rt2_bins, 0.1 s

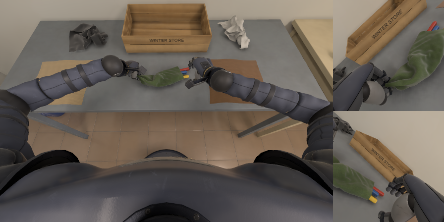R 535 -128 93, 34 8 -94, 91 23 35, 50, tips 15 14 124, 21 79 125, 4 79 125, -13 80 122, -28 82 109. L 540 152 45, -1 -4 -100, -99 17 1, 0, tips 16 -48 121, 21 -58 126, 4 -51 123, -12 -52 122, -28 -53 110. Base. Head 0 66. Camera 110 0 596, 41 0 -91, 0 -100 0

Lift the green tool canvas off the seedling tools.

0 128 128 128 128 128 128 122 128 128 128 128 128 128 128 128 128 128 128 128 128 128 128 128 127 132 127 127 130 255 128 128 128 128 128 128 128 128 128 128 128 128 128 128 128 128 128 128 128 128
